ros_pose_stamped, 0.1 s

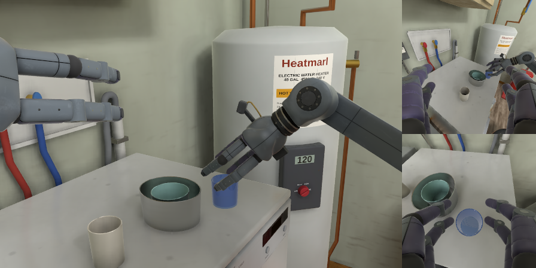R 577 -298 83, 72 18 -67, 23 -97 -1, 71, tips 22 -46 176, 22 44 176, -22 44 176, -22 -44 176. L 566 122 326, 46 -84 -30, -86 -51 9, 151, tips 22 88 176, 22 -88 176, -22 -88 176, -22 88 176. Camera 180 341 405, 55 -78 -29, -82 -57 -3
right_pose: {position: {x: 0.5767, y: -0.2978, z: 0.0829}, orientation: {x: -0.907, y: -0.104, z: -0.405, w: 0.052}}
right_gripper: {position: 0.0708}
right_thumb: {thumb_x: 0.0221, thumb_y: -0.0455, thumb_z: 0.1760}
right_index: {index_x: 0.0221, index_y: 0.0445, index_z: 0.1761}
right_middle: {middle_x: -0.0221, middle_y: 0.0445, middle_z: 0.1761}
right_ring: {ring_x: -0.0221, ring_y: -0.0445, ring_z: 0.1761}
left_pose: {position: {x: 0.5663, y: 0.1220, z: 0.3256}, orientation: {x: 0.714, y: -0.376, z: 0.493, w: 0.326}}
left_gripper: {position: 0.1513}
left_thumb: {thumb_x: 0.0221, thumb_y: 0.0876, thumb_z: 0.1759}
left_index: {index_x: 0.0221, index_y: -0.0877, index_z: 0.1758}
left_middle: {middle_x: -0.0221, middle_y: -0.0877, middle_z: 0.1758}
left_ring: {ring_x: -0.0221, ring_y: 0.0877, ring_z: 0.1758}

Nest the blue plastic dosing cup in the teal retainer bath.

right_pose: {position: {x: 0.5770, y: -0.2980, z: 0.0805}, orientation: {x: -0.907, y: -0.106, z: -0.404, w: 0.051}}
right_gripper: {position: 0.0725}
right_thumb: {thumb_x: 0.0221, thumb_y: -0.0450, thumb_z: 0.1759}
right_index: {index_x: 0.0221, index_y: 0.0463, index_z: 0.1761}
right_middle: {middle_x: -0.0221, middle_y: 0.0463, middle_z: 0.1761}
right_ring: {ring_x: -0.0221, ring_y: -0.0464, ring_z: 0.1761}
left_pose: {position: {x: 0.5662, y: 0.1221, z: 0.3257}, orientation: {x: 0.714, y: -0.376, z: 0.493, w: 0.326}}
